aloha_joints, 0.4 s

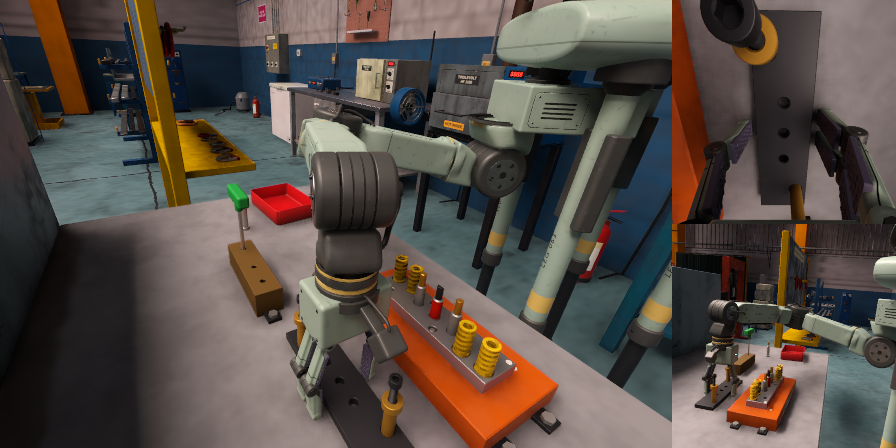R joints -12 101 -86 91 -79 93 -22, 509 467 16, 0 0 -100, 81 59 0, 70. Torso joints 602. Base. Camera 497 738 364, 8 -89 -45, -99 -10 3
[-0.216, 1.769, -1.508, 1.589, -1.373, 1.627, -0.386, 0.59, 0.602, 0.000, 0.000, 0.000]

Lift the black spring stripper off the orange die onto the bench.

[-0.213, 1.771, -1.505, 1.592, -1.370, 1.628, -0.385, 0.60, 0.602, 0.000, 0.000, 0.000]
